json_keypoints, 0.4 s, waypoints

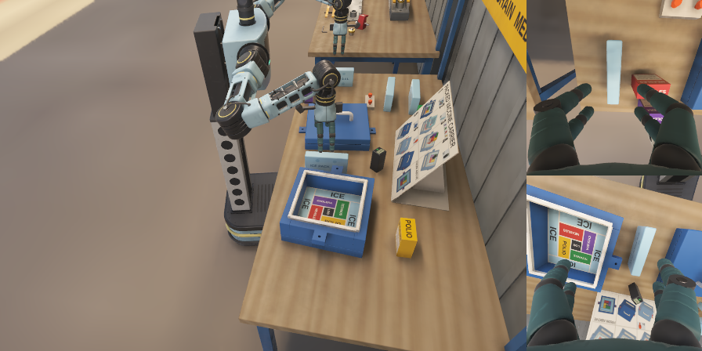R 306 -467 263, 0 0 -100, 0 100 0, 112, tips 19 -66 131, 19 66 131, -19 66 131, -19 -66 131. L 460 287 204, -1 0 -100, -16 -99 0, 60, tips 19 38 131, 19 -38 131, -19 -38 131, -19 38 131. Base. Camera 191 -1381 991, -8 71 -70, 100 2 -10
{"right": {"points": [306.5, -466.8, 382.6, 306.3, -532.4, 262.4, 306.3, -400.7, 262.8], "thumb": [18.6, -65.8, 131.2], "index": [18.6, 65.7, 131.2], "middle": [-18.6, 65.7, 131.2], "ring": [-18.6, -65.7, 131.2]}, "left": {"points": [460.9, 286.6, 324.5, 453.6, 247.3, 204.5, 466.5, 325.9, 204.4], "thumb": [18.6, 37.9, 130.5], "index": [18.6, -37.9, 130.8], "middle": [-18.6, -37.9, 130.8], "ring": [-18.6, 38.0, 130.7]}, "base": [0.0, 0.0, 0.000]}

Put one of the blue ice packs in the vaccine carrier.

{"right": {"points": [306.2, -467.7, 382.2, 306.1, -533.3, 262.1, 306.0, -401.6, 262.4]}, "left": {"points": [459.7, 288.5, 274.5, 453.0, 249.3, 154.4, 467.0, 327.9, 154.5], "thumb": [18.5, 38.1, 130.5], "index": [18.6, -38.3, 130.8], "middle": [-18.6, -38.3, 130.8], "ring": [-18.6, 38.4, 130.7]}}
